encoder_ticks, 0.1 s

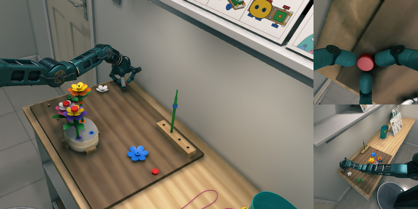R joints -19 57 37 -15 -45 -156, 733 198 824, 19 6 -98, -98 -3 -19, 29, tips 0 -23 137, 19 11 137, -19 11 137. Torso joints 574. Base. Camera 119 -850 1634, 49 62 -61, 82 -58 7
1836,2700,2466,1872,1538,270,29,0,-23,137,19,11,137,-19,11,137,574,0,0,2048

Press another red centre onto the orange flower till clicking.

1836,2702,2453,1868,1550,274,29,0,-23,137,20,11,137,-20,11,136,574,0,0,2048
